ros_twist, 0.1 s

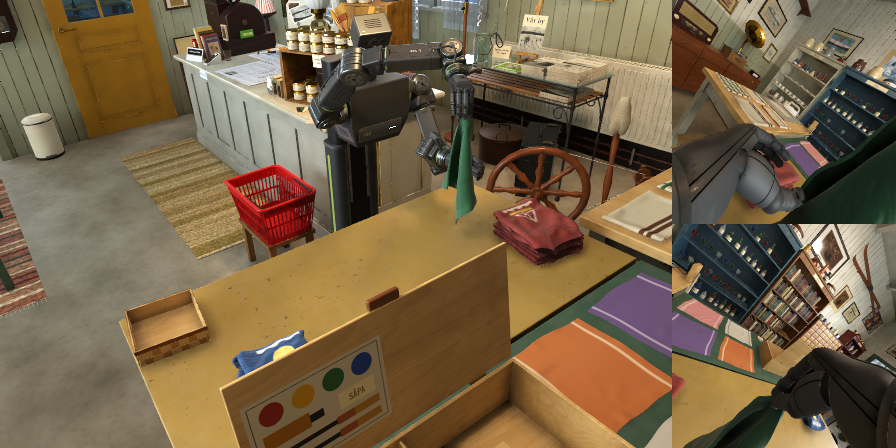R 650 -63 391, 31 -16 -94, 83 -44 35, 0, tips 13 34 105, 18 44 106, 4 42 105, -11 39 102, -23 39 92. L 622 -4 188, 88 -45 -15, -46 -89 0, 35, tips 13 -16 104, 18 -63 105, 4 -63 105, -10 -64 102, -23 -66 91. Base. Camera 1662 -1037 888, -76 40 -52, 50 86 -8

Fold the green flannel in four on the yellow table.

right_twist: {linear: {x: 0.000, y: 0.000, z: 0.000}, angular: {x: 0.00, y: 0.00, z: 0.00}}
right_gripper: {position: 0.000}
right_thumb: {thumb_x: 0.000, thumb_y: 0.000, thumb_z: 0.000}
right_index: {index_x: 0.000, index_y: 0.000, index_z: 0.000}
right_middle: {middle_x: 0.000, middle_y: 0.000, middle_z: 0.000}
right_ring: {ring_x: 0.000, ring_y: 0.000, ring_z: 0.000}
right_little: {little_x: 0.000, little_y: 0.000, little_z: 0.000}
left_twist: {linear: {x: 0.031, y: -0.009, z: -0.006}, angular: {x: 0.00, y: 0.00, z: 0.00}}
left_gripper: {position: 0.035}
left_thumb: {thumb_x: 0.000, thumb_y: 0.000, thumb_z: 0.000}
left_index: {index_x: 0.000, index_y: 0.000, index_z: 0.000}
left_middle: {middle_x: 0.000, middle_y: 0.000, middle_z: 0.000}
left_ring: {ring_x: 0.000, ring_y: 0.000, ring_z: 0.000}
left_little: {little_x: 0.000, little_y: 0.000, little_z: 0.000}
cmd_vel: {linear: {x: 0.000, y: 0.000}, angular: {z: 0.00}}
